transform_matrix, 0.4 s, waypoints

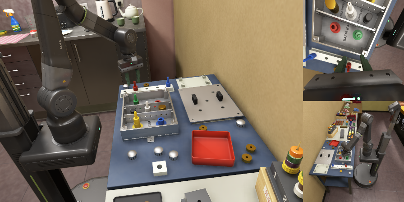R 364 198 121, 1 0 -100, -92 -38 0, 42. Base. Camera 438 -750 608, 0 84 -54, 99 -7 -10
matrix: 0.381 -0.925 0.007 0.364 -0.925 -0.381 -0.004 0.198 0.006 -0.004 -1.000 0.121; gripper: 0.042
base: 0.000 0.000 0.000

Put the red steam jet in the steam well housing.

matrix: 0.328 -0.945 0.001 0.361 -0.945 -0.328 -0.004 0.285 0.004 0.001 -1.000 0.107
